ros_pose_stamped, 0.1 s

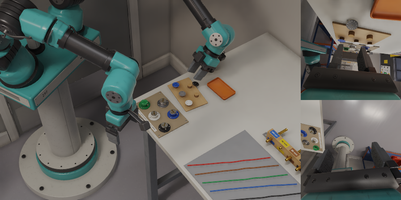R 675 -320 257, 0 0 -100, 0 -100 0, 94. L 674 171 75, -32 -53 -79, 86 -51 0, 37. Camera 1308 -1092 1499, -37 55 -75, 85 53 -3
right_pose: {position: {x: 0.6753, y: -0.3201, z: 0.2574}, orientation: {x: -1.000, y: 0.000, z: 0.000, w: 0.000}}
right_gripper: {position: 0.0940}
left_pose: {position: {x: 0.6738, y: 0.1713, z: 0.0755}, orientation: {x: 0.822, y: 0.467, z: -0.284, w: 0.161}}
left_gripper: {position: 0.0375}

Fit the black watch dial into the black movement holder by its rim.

left_pose: {position: {x: 0.6722, y: 0.1724, z: 0.0644}, orientation: {x: 0.820, y: 0.468, z: -0.289, w: 0.160}}
left_gripper: {position: 0.0325}
